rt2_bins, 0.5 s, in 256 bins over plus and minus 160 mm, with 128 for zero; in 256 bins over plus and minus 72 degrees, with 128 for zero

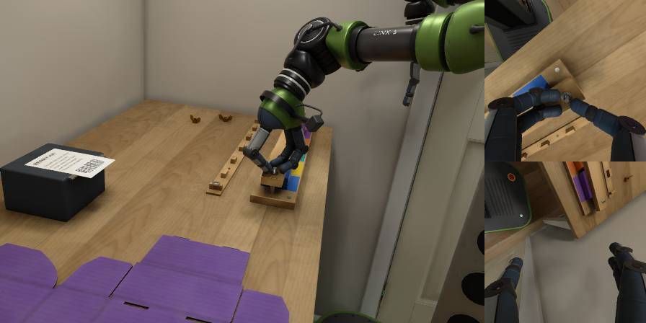R 230 -225 162, 41 0 -91, 91 0 41, 126, tips 0 -75 146, 12 74 147, -12 74 147. L 247 257 56, 0 3 -100, 29 96 3, 11, tips 0 15 129, 12 -15 131, -12 -11 130. Base. Camera -105 880 373, 52 -76 -39, -80 -59 9

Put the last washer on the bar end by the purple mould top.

0 128 128 128 128 128 128 0 128 128 128 128 128 128 128 128 128 128 127 129 128 128 128 216 128 129 128 128 128 127 128 126 128 128 128 128
